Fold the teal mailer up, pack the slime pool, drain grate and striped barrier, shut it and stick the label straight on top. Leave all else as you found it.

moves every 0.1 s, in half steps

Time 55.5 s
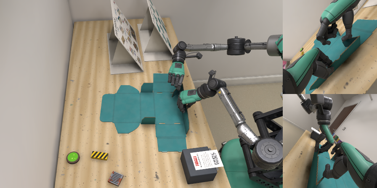C546 R548722472491585448484447417025t519520606i516574608m506544574r490540566l479539560e633706537 L557733452496600501597504477000t515464623i521451625m504453624r488453622l473451609e614696366

R482492555528520490500
R481514574528520490500e503464526
R483526588527516493500
R488538601523514494500
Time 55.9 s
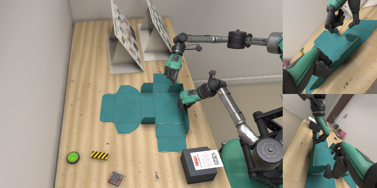C546 R545724487491594467470466411025t517520606i516574608m506544574r490540566l479539560e634699542 L557733452496600501597504477000t515465623i521451625m505453625r488453622l473451609e614696366

R493544602519512495500
R493548604517510493500
R493546602517510493500
R492542591515510496500
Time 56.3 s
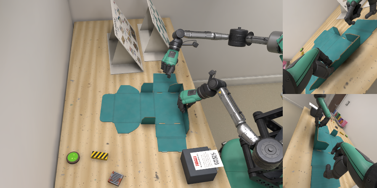C546 R543733508493598480461478410025t517520606i516574608m506544574r490540566l479539560e635698545 L557733452496600501597504477000t515465623i521451625m505453625r488453622l473451609e614696366

R495536578514508496500
R496526555512506497500
R497516534
R498508517504502499500
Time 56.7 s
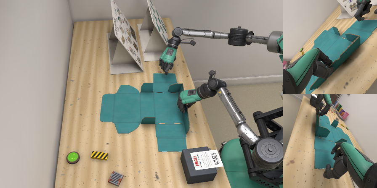C546 R542739521494599487457486411025t517520606i516574608m506544574r490540566l479539560e635697545 L557733452496600501597504477000t515465623i521451625m505453625r488453622l473451609e614696366

hold
R499500502
hold
hold
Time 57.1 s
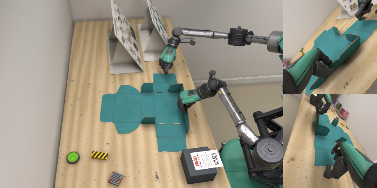C546 R542740522495599488456487411025t517520606i516574608m506544574r490540566l479539560e635697544 L557733452496600501597504477000t515465623i521451625m505453625r488453622l473451609e614696366

hold
hold
hold
R502498499
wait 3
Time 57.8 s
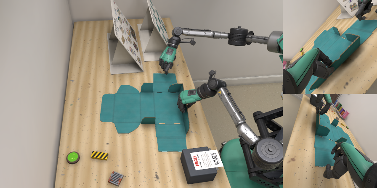C546 R542739522495599488456487411025t517520606i516574608m506544574r490540566l479539560e635697545 L557733452496600501597504477000t515465623i521451625m505453625r488453622l473451609e614696366

R505522505501504502500e513504511 L500510500
R513544509501506502500e521512517 L498514501
R513544509 L494514500
R505530503 L488514501
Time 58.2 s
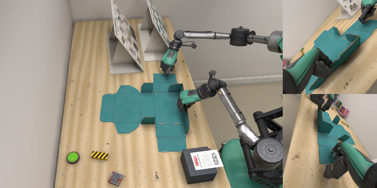C546 R544746523493599489454487412025t517520606i516574608m506544574r490540566l479539560e638698547 L557734452495600502597505477000t515465623i521451625m505453625r488453622l473451609e614696366

R498520501 L487514499
R496518501
R498510501
R498510501
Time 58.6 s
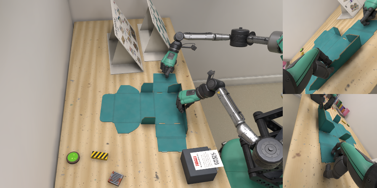C546 R544748524493599489454487412024t517520606i516574608m506544574r490540566l479539560e638699546 L555733452496600502597505477000t515464623i521451625m505453625r488453622l473451609e614696367

Rt500499501
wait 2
R498506501t499498502
R498502499
R498500492
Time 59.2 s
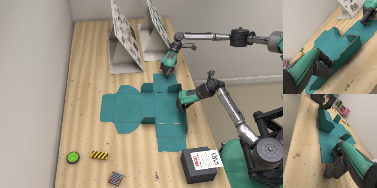C546 R544748523493599489454487412025t517519607i516574608m506544574r490540566l479539560e638699546 L555734452496600502597505477000t515464623i521451625m505453625r488453622l473451609e614696367

R498502484
R498504478
R498504478
R499504480t501501499
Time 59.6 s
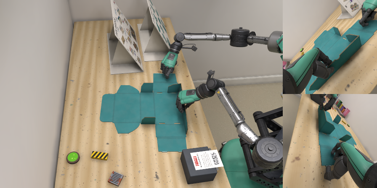C546 R544747521493599489453487412028t513516608i516574608m506544574r490540566l479539560e638700547 L555734452496600501597505477000t515464623i521451625m505453625r488453622l473451609e614696366

Rt503503499
Rt504504498
R496506487t505505498
Rt505506497
Rt506506497
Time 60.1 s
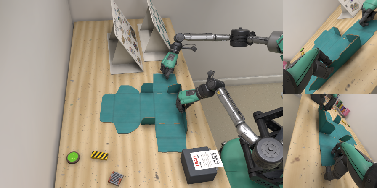C546 R544747521493599489454487412028t514516607i516574608m506544574r490540566l479539560e638700546 L555734452496600501597505477000t515464623i521451625m505453625r488453622l473451609e614696366

R497504490t506506497
R498502492t506506497
R497498490t506506497
R497494488t506505497
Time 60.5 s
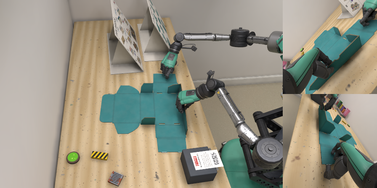C546 R544748522493599489454487412025t516519607i516574608m506544574r490540566l479539560e638700546 L555734452496600501597505477000t515464623i521451625m505453625r488453622l473451609e614696366

R496490486t506505497 Lt500475489i497525485m500501499
R498488484
R497486482
R499482480
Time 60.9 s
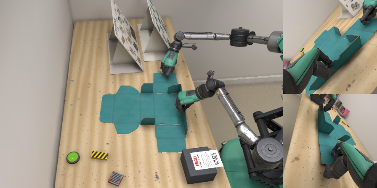C546 R544745521493599489454487412025t517519606i516574608m506544574r490540566l479539560e638699547 L555734452496600501597505477000t514465623i521452625m505453624r488453622l473451609e614696366

R498476476
R498472471t505504497
R498466463498502501500 Lt505470486i498517492m500506496
R498462455496502501500
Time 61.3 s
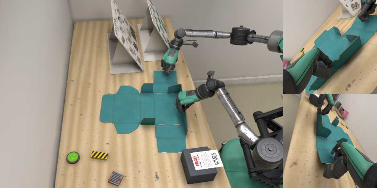C546 R544739519493599489454487412024t518520605i516574608m506544574r490540566l479539560e638697548 L555734451496600501597505477000t515465623i521452625m504453624r488453622l473451609e614696366

R498466447
R497478443496500499500 L500514508t504472487i498519490
R496490441496500501500t503500500
R497500445t502498501
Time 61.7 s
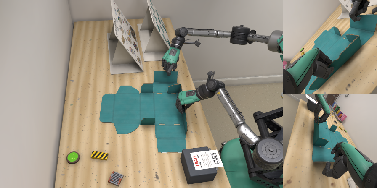C546 R544731509492599486454484413020t521524603i516574608m506544574r490540566l479539560e638697547 L555734451496600501597505477000t515464622i521451625m504453624r488453622l473451609e614696366

R499516459498500501500t500497502
R499528473t500496502e502508499
R499532488t499494503e504506501
R496516495t499496502
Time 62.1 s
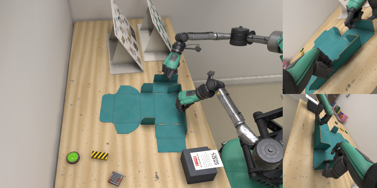C546 R544734502492599486454484413024t521520605i516574608m506544574r490540566l479539560e637698547 L555734452496600501597505477000t515464622i520451625m504453624r488453622l473451609e614696366

R499508496498500501500t499498501
Rt499499501 Lt503473488i498520490
Rt499500500
Rt498500500
